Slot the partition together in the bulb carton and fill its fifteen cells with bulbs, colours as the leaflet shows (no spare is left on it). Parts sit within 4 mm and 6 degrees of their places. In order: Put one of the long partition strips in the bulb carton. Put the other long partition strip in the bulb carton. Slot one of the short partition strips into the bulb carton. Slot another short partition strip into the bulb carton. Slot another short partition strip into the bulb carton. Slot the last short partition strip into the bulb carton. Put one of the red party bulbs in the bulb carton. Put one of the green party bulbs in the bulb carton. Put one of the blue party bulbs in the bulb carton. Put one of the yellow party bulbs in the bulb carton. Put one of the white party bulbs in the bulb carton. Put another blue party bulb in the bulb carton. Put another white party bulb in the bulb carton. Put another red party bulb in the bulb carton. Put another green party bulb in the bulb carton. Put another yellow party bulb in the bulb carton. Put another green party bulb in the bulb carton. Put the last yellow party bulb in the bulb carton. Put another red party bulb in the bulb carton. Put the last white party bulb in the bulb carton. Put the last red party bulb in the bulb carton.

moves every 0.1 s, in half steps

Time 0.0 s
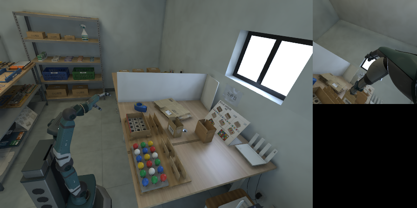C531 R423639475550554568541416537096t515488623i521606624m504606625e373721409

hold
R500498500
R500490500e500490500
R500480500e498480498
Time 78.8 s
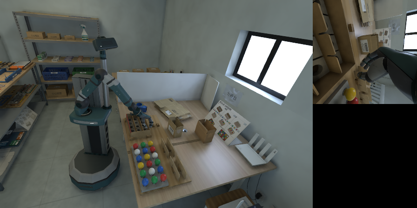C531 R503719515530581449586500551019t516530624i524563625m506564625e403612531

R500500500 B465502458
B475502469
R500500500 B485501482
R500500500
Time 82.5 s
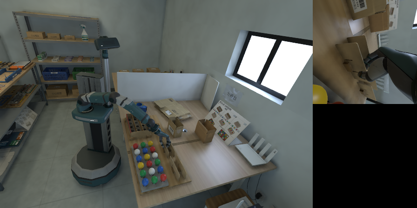C531 R541735476517581444595500531014t515532624i524561625m506561625e430655521

Rt500503500i500496500m500495500
Rt500503500i500496500
Ri500496500m500495500
Rt500503500i500495500m500495500
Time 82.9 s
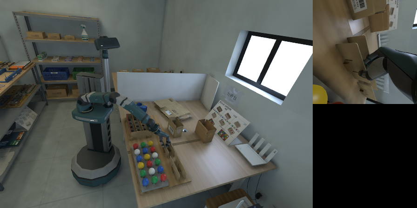C531 R541735476518581444595500531005t515536624i524556625m506555625e430655521

Rt500503500i500495500m500495500
Rt500503500i500495500m500496500
Rt500499500i500499500m500500499
Rt501504499i499498499m500498499
Rt501510497i498496498m500496498
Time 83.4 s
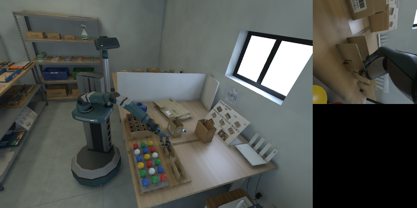C531 R541735476518581444595500531001t515537624i524553626m506552625e430655521

R498498501t501513495i498494497m500495497
R498486501t501511496
R498470504t501512496i499493497m499494497
R495452506499500498500
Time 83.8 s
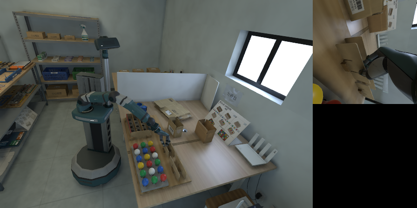C531 R541731476518581444595500531000t515539624i524553625m506552625e429653521

R494438509i499493498
R490422514502500499500
R483416524502498499500
R471428545500496497500
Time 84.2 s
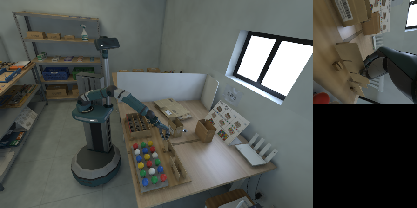C531 R538715480520581445595499532000t515539624i524552625m506552625e425641524

R460448565500494497500
R452472578502492499500
R449488583502492499500
R449498580502492499500
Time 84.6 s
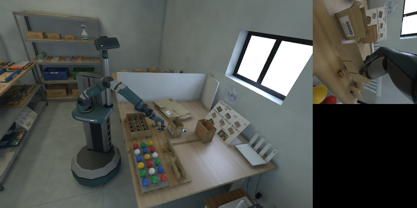C531 R529710497524581446593497537000t515539624i524552625m506552625e416626531

R453500572502492499500
R466500556502494499500
R479500537500496500500
R491500519
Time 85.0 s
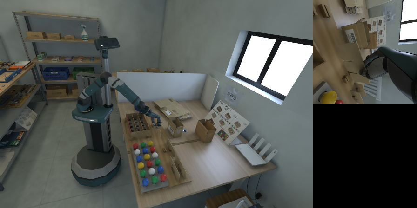C531 R522710507528581448591496541000t515539624i524552625m506552625e410619536

R496502508
R500500503501500502500
hold
hold
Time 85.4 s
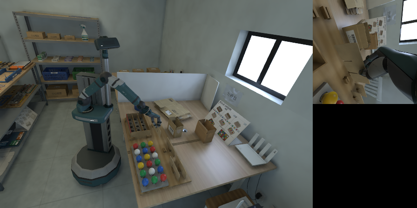C531 R522710508527581448591496541000t515539624i524552625m506552625e410619536

hold
B506500501
B515500503
B527500504
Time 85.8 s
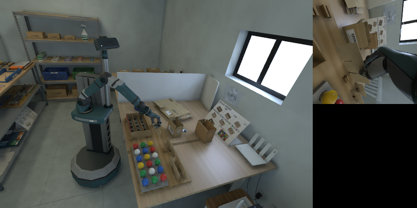C531 R522710505527581448591496542000t515539624i524552625m506552625e410619534

B538500505
B547500506
B554500508
B561500510
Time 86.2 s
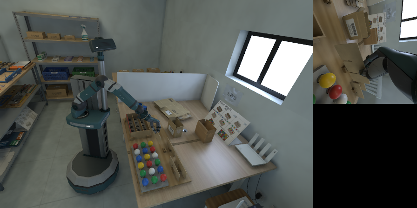C531 R521710488528581449590496543000t515539624i524552625m506552625e408619516

B566501511
B568501511
B568501510
B567500509
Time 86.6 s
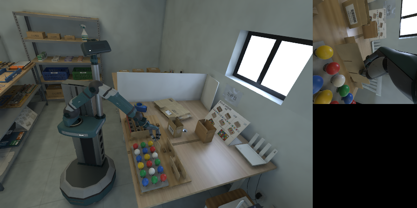C531 R520710465530581450588496547000t515539624i524552625m506552625e406619490

B563500509
B558500510
B551501510
B543500508
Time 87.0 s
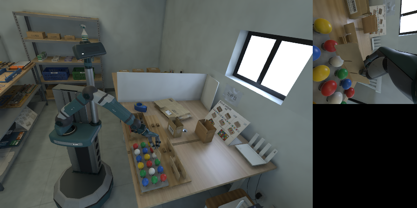C531 R519710446531581451587496549000t515539624i524552625m506552625e405619466

B533500504
B522500503
B511500502
B505500503
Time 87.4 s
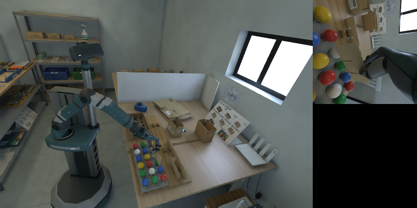C531 R519710439532581451587496549000t515539624i524552625m506552625e405619456

B506500509
R499500498 B513500518
B520501527
R499500498 B526501535
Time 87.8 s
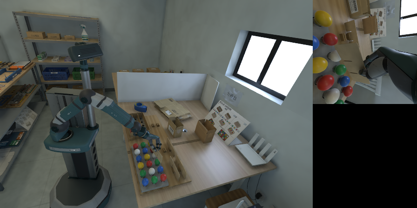C531 R521710442534581452584496553000t515539624i524552625m506552625e406619454

R501500502 B532501541
B538502548
R500500500 B543502556
B547503562
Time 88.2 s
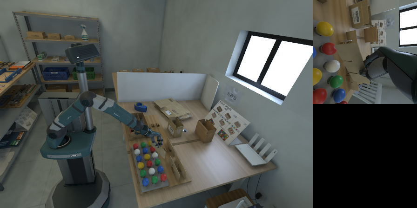C531 R525710453541581459575496567000t515539624i524552625m506552625e409619447

B551503567
B556504573
R500500500 B559504576
B561505580
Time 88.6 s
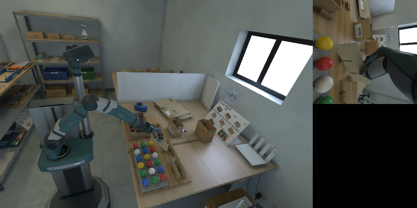C531 R528710468549581469558496581000t515539624i524552625m506552625e416619438

B562505581
B564505583
R500500500 B565505583
Ri498493497m500495498 B565505584
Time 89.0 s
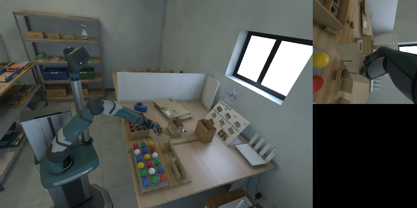C531 R527710486555581482536496593000t515539624i524552625m506552625e426619429

B564505583
B562505581
B560505579
B557505575
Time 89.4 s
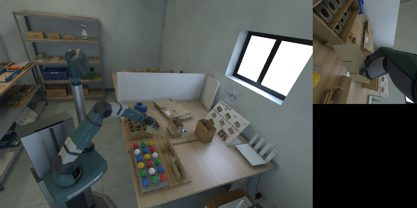C531 R522710503558581496513496599000t515539624i524551625m506552626e438619422

B555504570
R500500500 B551504564
B546503559
B541503553
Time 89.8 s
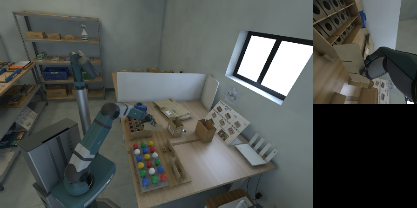C531 R516710514558581507494496600000t515539624i524551625m506552626e449619420

B536503545
R501500498 B530502538
B524502529
B518502521
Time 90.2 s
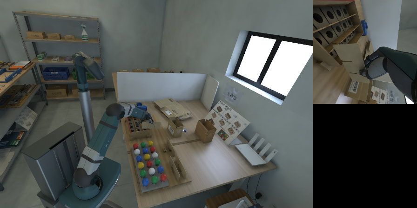C531 R511710521557581513482496598000t515539624i524551625m506552626e455619419

B512501514
R501498498
hold
hold
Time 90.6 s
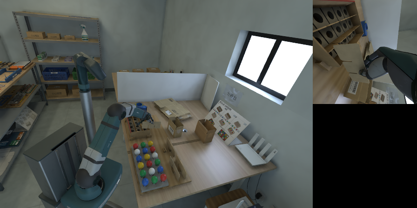C531 R511710521557581514482496598000t515539624i524551625m506552626e458619418

hold
hold
hold
hold
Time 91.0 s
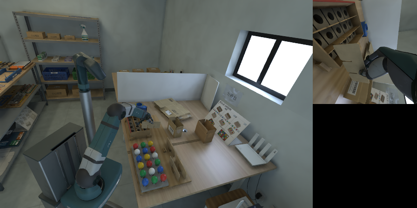C531 R511710521557581514481496598000t515539624i524551625m506552626e457619419

hold
Rm499493496
hold
hold
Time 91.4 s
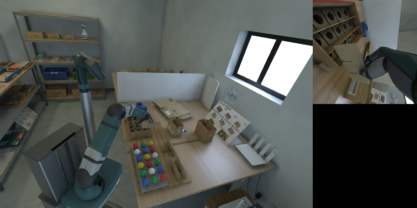C531 R511710521557581514481496598000t515539624i524551625m506552625e457619419

R483500501500498500500
R462502504503494500500
R440502508506492500500
R423502512506488500500
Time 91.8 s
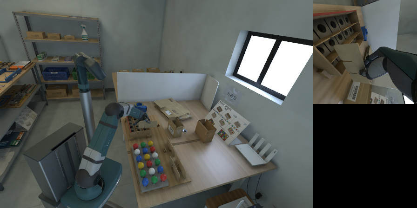C531 R502710523556581519477494597000t515539624i524551625m506552625e454618418

R414504513506488500500
R416504511507488501500
R431504509506490500500
R452504506503492500500
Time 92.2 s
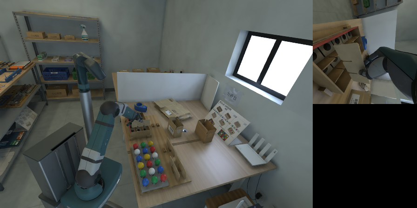C531 R486711525555579527469490594000t515539624i524551625m506552625e449616418

R475502504
hold
hold
hold
R500506500497500500500
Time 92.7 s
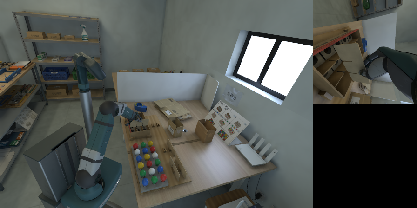C531 R484711525554580527468490594000t515539624i524551625m506552625e448616418

R502512501493498499500
R502514501m500494497
R500516500
R500516500
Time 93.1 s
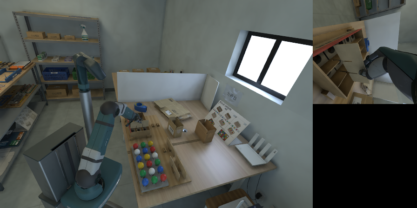C531 R484715526554580525467493594000t515539624i524551625m506552625e448617420

R500514500
R500508500
hold
hold
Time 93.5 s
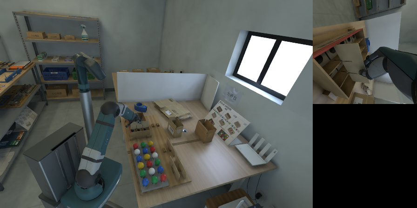C531 R484716526554580525467493594000t515539624i524551625m506552625e449618421

R500514500
R500526500
R501538498
R501540498502500501500
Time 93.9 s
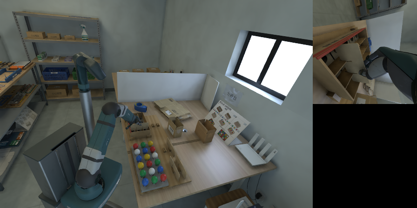C531 R484722525554580525467493594000t515539624i524551625m506552625e449620423

R500538497
R500530500
R500522500
R500514500
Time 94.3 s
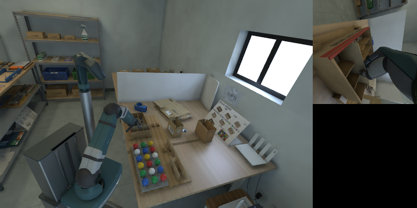C531 R485728526554580525467492594000t515539624i524551625m506552625e450623426

R498512499500500500500
R498510499
R500506500
hold
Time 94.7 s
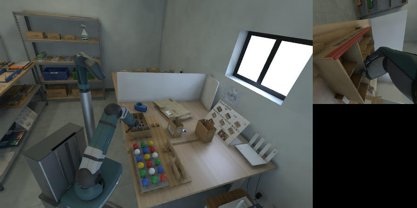C531 R484730525554580525467492594000t515539624i524551625m506552625e451624427

hold
hold
hold
R500508500
R500516500
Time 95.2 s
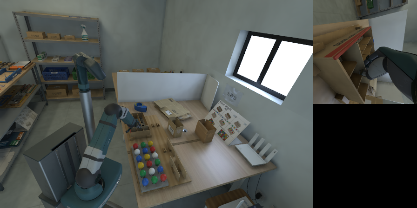C531 R484731525554580525467492594000t515539624i524551625m506552625e451625427

R500520500
R500518497
R500512497
R500504500
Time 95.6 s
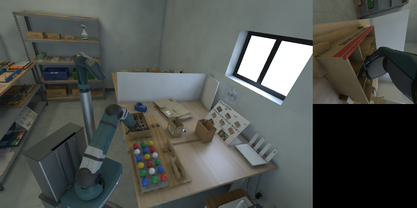C531 R484734525554580525467492594000t515539624i524552625m506552625e451627429

Rt503512496
hold
Rt502509497i498495498m500496498
Rt500503499i499498499m500499499
Rt500499500i500501500m500501500
Rt500497500i501503500m500503500
Rt500495500i501505500m500505500
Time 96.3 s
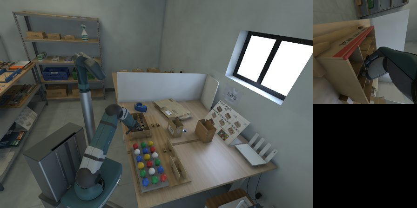C531 R484734525554580525467492594002t515537624i524553625m507554625e451627429

Rt500491500i500510500m500511500
Rt500494500i500509500m500509500
Rt500497500m500505500
hold
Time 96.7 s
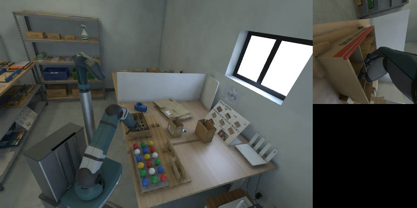C531 R484734525554580525467492594018t515530624i524563625m507563625e451627429

hold
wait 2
R500496500
R500484500
R500468500
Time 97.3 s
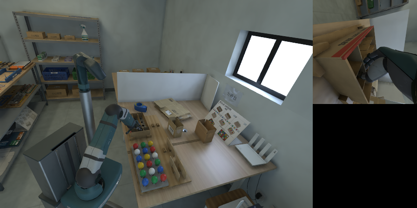C531 R485733526554580525467492594018t515530624i524563625m507563625e451626428

R500448497
R504438493499502502500
R518444476496506502500
R535462457495510503500
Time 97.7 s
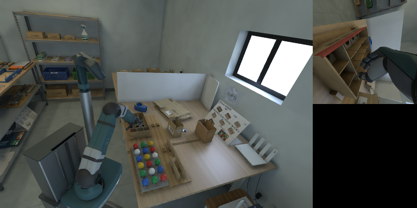C531 R486722523554581524469493595018t515530624i524563625m507563625e450620422

R553480437492514503500
R564490423490516505500
R566496419490518505500
R563498425493516505500
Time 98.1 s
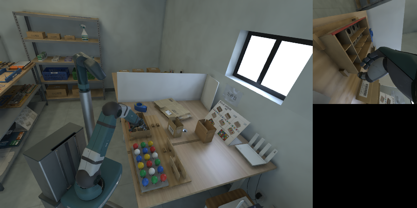C531 R498719508553584513480498598018t515530624i524563625m507563625e453614414

R549500442495514503500
R534500461496510502500
R518500479
R508500491
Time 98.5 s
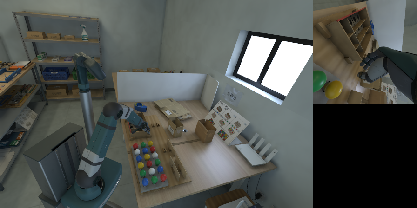C531 R505719499552585507487500599018t515530624i524563625m507563625e455612410

hold
hold
hold
B497500496
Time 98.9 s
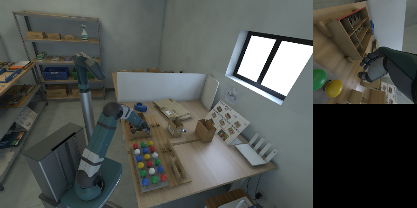C531 R505719499552585507487500599018t515530624i524563625m507563625e455612410

B493500490
B488500483
B484500479
R500500500 B479500473
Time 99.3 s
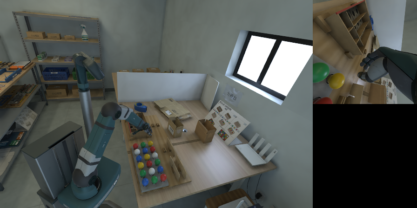C531 R509719494553585503494500600018t515530624i524563625m507563625e453612410

B475500467
R501498498 B471501461
B467501455
B464501450
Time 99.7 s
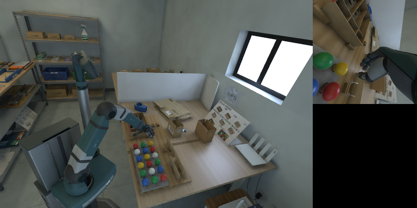C531 R514719485553585495509500600018t515530624i524563625m507563625e447612410

R500500500 B461501444
B457501438
B454502432
B452502426
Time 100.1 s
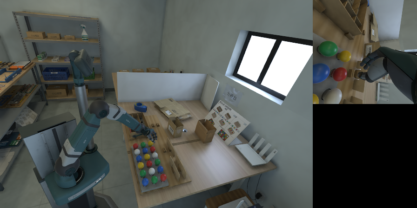C531 R518719473551585485528500596018t515530624i524563625m507563625e437612412

R501500498 B451502422
B449503419
B448503416
B447503415
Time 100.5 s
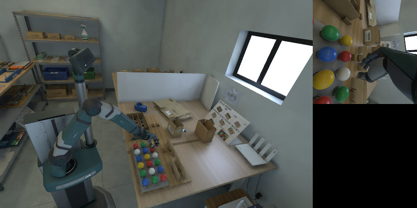C531 R520719458546585474548500588018t515530624i524563625m507563625e427612416

B447504414
B446504412
B447504415
B448504417
